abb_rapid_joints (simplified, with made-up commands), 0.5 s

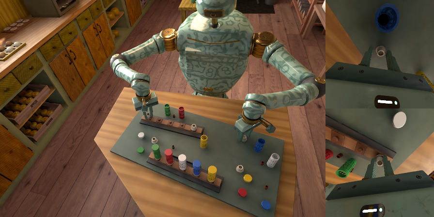R joints 95 50 -73 105 131 -126 -117, 518 -248 60, 2 0 -100, 59 -81 1, 20. L joints 93 44 -76 103 126 -121 -34, 523 210 30, 1 0 -100, 72 -69 1, 38. Torso joints 211. Base. Camera 1092 90 808, -62 -27 -74, -29 95 -11
T_ROB_R: MoveAbsJ [95.2,49.7,-73.0,105.4,130.7,-126.0,-117.5], v10, fine, tool0;
T_ROB_R: g_MoveTo 20.2;
T_ROB_L: MoveAbsJ [93.4,43.6,-75.8,103.3,125.5,-121.4,-34.0], v10, fine, tool0;
T_ROB_L: g_MoveTo 37.9;
Set_torso [210.6];
Set_base [0.0,0.0,0.0];

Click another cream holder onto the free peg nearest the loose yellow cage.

T_ROB_R: MoveAbsJ [95.2,49.7,-73.3,105.2,131.6,-126.0,-117.6], v10, fine, tool0;
T_ROB_R: g_MoveTo 15.1;
T_ROB_L: MoveAbsJ [93.7,43.6,-75.8,103.2,125.9,-121.7,-33.8], v10, fine, tool0;
Set_torso [209.0];
Set_base [0.0,-0.1,0.0];
